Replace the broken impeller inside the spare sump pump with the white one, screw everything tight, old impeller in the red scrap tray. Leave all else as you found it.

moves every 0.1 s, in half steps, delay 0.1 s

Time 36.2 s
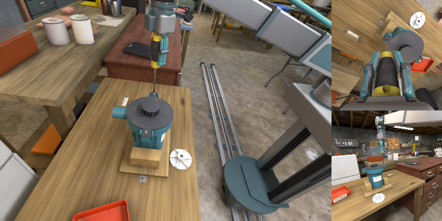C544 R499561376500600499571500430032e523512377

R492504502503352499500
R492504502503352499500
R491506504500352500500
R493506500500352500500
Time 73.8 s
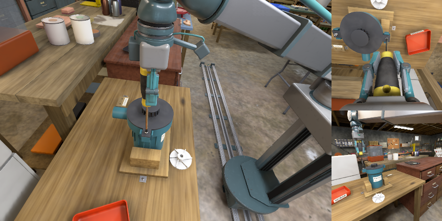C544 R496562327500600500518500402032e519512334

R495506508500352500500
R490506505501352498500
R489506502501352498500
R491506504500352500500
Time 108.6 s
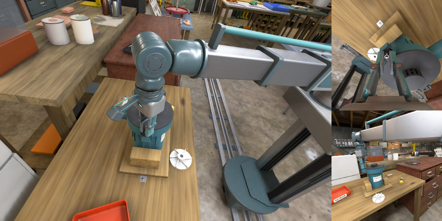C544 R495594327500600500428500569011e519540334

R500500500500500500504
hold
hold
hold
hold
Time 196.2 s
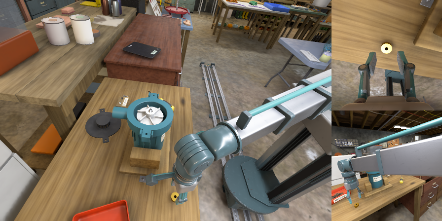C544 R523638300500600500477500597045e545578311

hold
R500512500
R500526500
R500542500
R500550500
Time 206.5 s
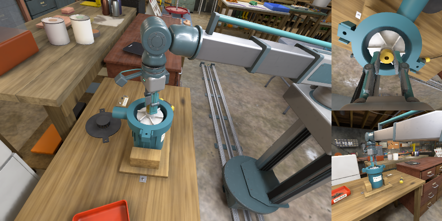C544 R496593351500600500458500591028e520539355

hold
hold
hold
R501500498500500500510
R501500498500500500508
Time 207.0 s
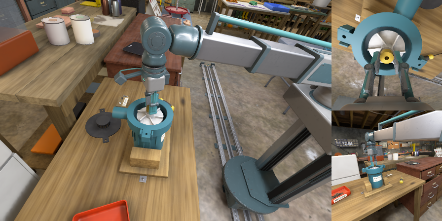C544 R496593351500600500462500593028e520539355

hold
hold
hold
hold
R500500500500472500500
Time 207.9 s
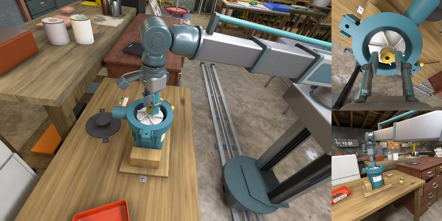C544 R496593351500600500426500567036e520539355

R500500500500348500500
R500500500500348500500
R500500500500346500500
R500500500500346500500
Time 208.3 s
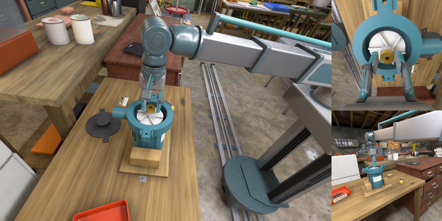C544 R496593351500600500401500485036e521539355

R500500500500346500500
R500500500500348500500
R500500500500348500500
R500500500500348500500
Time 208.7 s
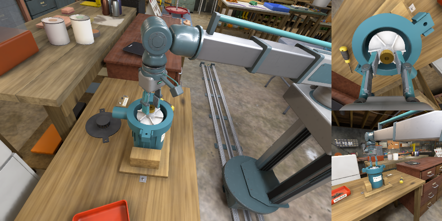C544 R496593351500600500450500413036e521539355

R500500500500346500500
R500500500500346500500
R500500500500346500500
R500500500500346500500
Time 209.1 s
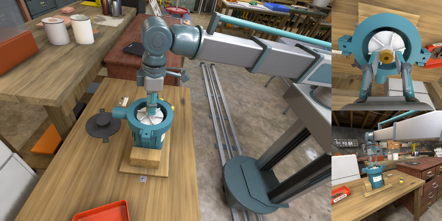C544 R496593351500600500537500407036e521539355

R500500500500348500500
R500498500500348500500
R500498500500348500500
R500500500500346500500
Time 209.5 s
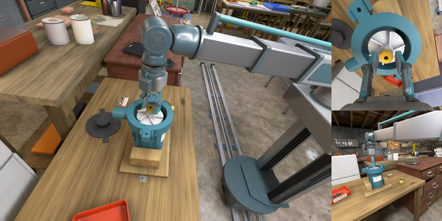C544 R496592351500600500596500471036e521539355

R500500500500346500500
R500500500500346500500
R500500500500346500500
R500500500500348500500
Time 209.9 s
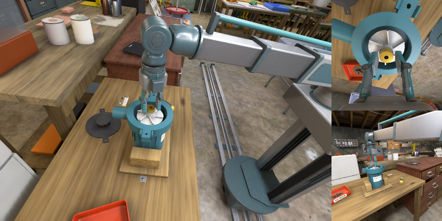C544 R496592351500600500582500557036e520539355

R500500500500348500500
R500500500499374502500
R500500500499420502500
hold
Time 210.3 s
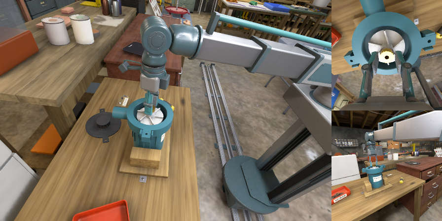C544 R496592351500600500515500599036e521539355

hold
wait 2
R500500500500500500464
hold
hold
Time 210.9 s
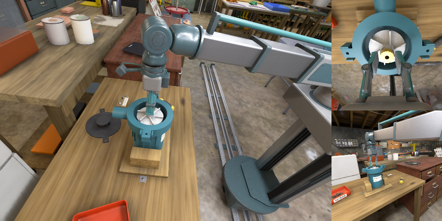C544 R496592351500600500506500600036e521539355

hold
hold
hold
hold
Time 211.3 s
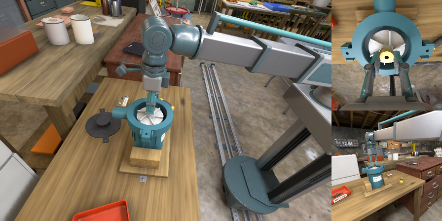C544 R496592351500600500506500600028e521539355

hold
R500500500500508500500
R500500500500550500500
R500500500500598500500
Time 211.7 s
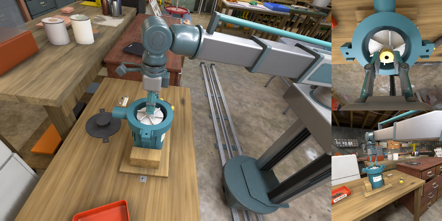C544 R496592351500600500509500600028e521539355

R500500500500634500500
R500500500500648500500
R500500500500652500500
R500500500500648500500
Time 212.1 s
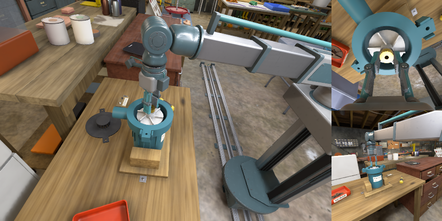C544 R496592351500600500574500567028e521539355

R500500500500620500500
R502500501500588500500
R502500501500564500500
R502500501500554500500
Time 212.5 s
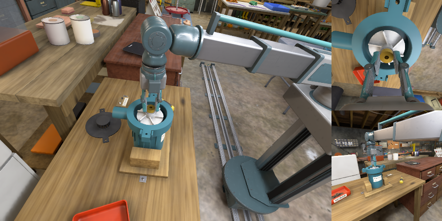C544 R496592351500600500600500506028e521539355

R502500501500552500500
R502500501500556500500
R502500501500584500500
R502500501500610500500
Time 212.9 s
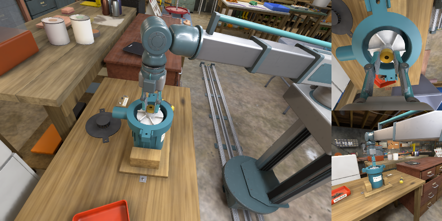C544 R496592351500600500597500474028e520539355

R502500501500608500500
R502500501500586500500
R503500499500564500500
R503500499500554500500
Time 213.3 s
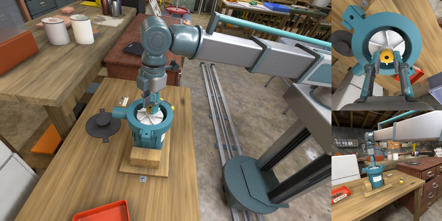C544 R496593351500600500567500425028e520539355

R503500499500550500500
R503500499498556499500
R503500499498584499500
R503500499500610500500
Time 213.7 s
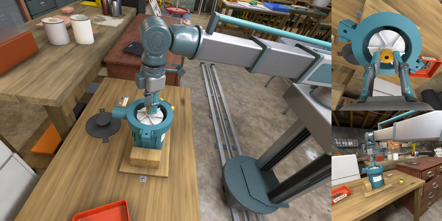C544 R496593351500600500540500408028e520539355

R503500499500606500500
R503500499500584500500
R503500499498562499500
R503500499498554499500
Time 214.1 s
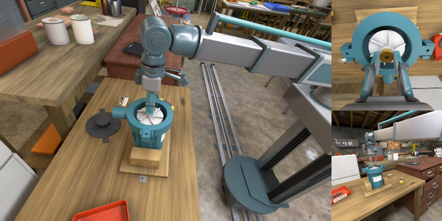C544 R496593351500600500484500401028e520539355

R503500499500552500500
R504500498500556500500
R504500498500584500500
R504500498498616499500
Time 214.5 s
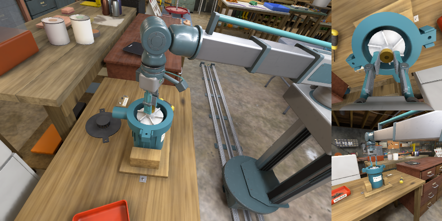C544 R496593351500600500457500410028e520539355

R504500498498640499500
R504500498500644500500
R504500498500618500500
R502500497500588500500
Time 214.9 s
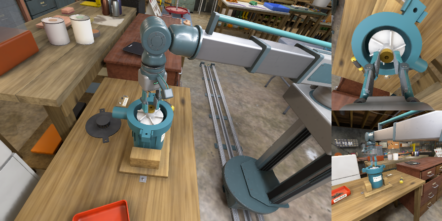C544 R496593351500600500405500470028e520539355

R502500497499564502500
R502500497499554502500
R502500497499550502500
R502500497500556500500
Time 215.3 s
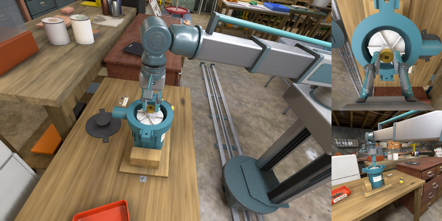C544 R496593351500600500400500506028e520539355

R502500497500584500500
R501500498500616500500
R501500498499640502500
R501500498499640502500
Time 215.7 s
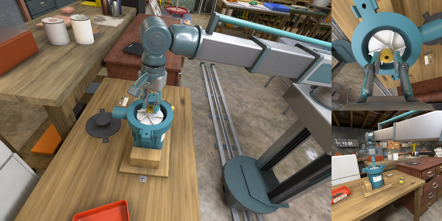C544 R496593351500600500419500558028e520539355

R501500498500602500500
R499500497500556500500
hold
hold
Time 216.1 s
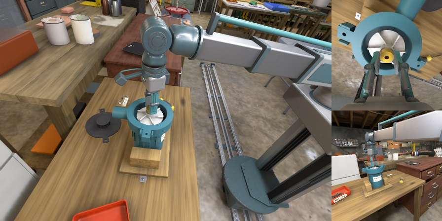C544 R496593351500600500461500592028e520539355

hold
hold
R501500498500498500510
R501500498500498500508
hold
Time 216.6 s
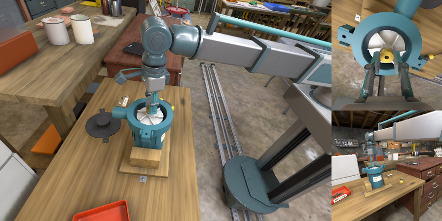C544 R496593351500600500462500593028e521539355

hold
hold
hold
R500500500500474500500
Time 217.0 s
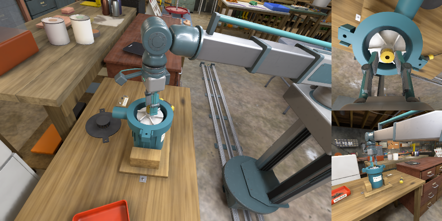C544 R496593351500600500462500592036e521539355

R500500500500426500500
R500500500500382500500
R500500500500356500500
R500500500500350500500
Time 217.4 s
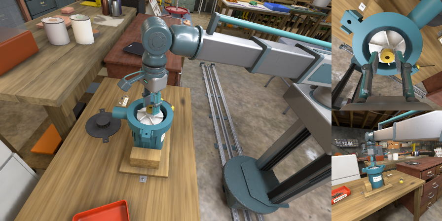C544 R496593351500600500419500559036e521539355

R500500500500348500500
R500500500500346500500
R500500500500346500500
R500500500500346500500
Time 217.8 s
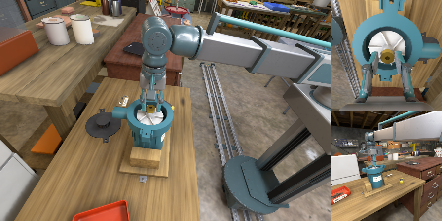C544 R496593351500600500404500474036e521539355

R500500500500348500500
R500500500500348500500
R500500500500346500500
R498500499500346500500
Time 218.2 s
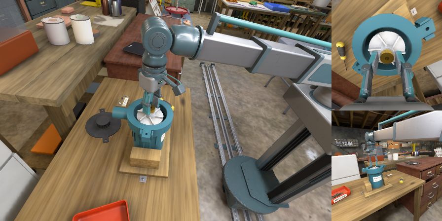C544 R496593351500600500450500413036e521539355

R498500499500346500500
R500500500500348500500
R500500500500348500500
R500500500500346500500
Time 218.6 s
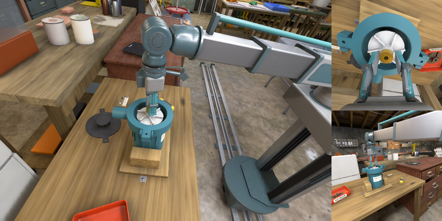C544 R496593351500600500537500407036e521539355

R500500500500346500500
R500500500500346500500
R500500500500348500500
R500500500500348500500
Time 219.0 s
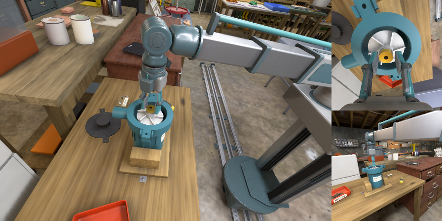C544 R496593351500600500598500482036e521539355

R500500500500346500500
R500500500500346500500
R500500500500346500500
R500500500500348500500
